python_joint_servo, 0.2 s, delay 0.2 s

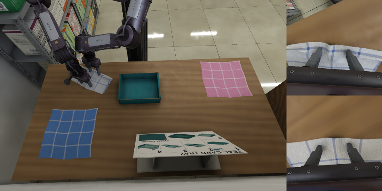R joints 67 4 -114 58 -58 -5 -39, 468 -30 14, -3 -1 -100, 9 -100 0, 61. L joints 48 7 -94 75 -64 -45 155, 366 -40 15, 14 1 -99, -9 100 0, 59. Torso joints 879. Base. Camera 748 585 871, -40 -25 -88, -50 87 -2
right.servo_j([1.177, 0.074, -1.993, 1.005, -1.009, -0.086, -0.673])
right.gripper.move(0.061)
left.servo_j([0.845, 0.118, -1.647, 1.316, -1.115, -0.780, 2.710])
left.gripper.move(0.059)
torso.move(0.879)
base.move(0.000, 0.000, 0.000)

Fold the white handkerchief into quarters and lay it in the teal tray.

right.servo_j([1.174, 0.070, -1.995, 0.995, -1.006, -0.082, -0.677])
right.gripper.move(0.051)
left.servo_j([0.843, 0.114, -1.652, 1.307, -1.115, -0.784, 2.707])
left.gripper.move(0.049)
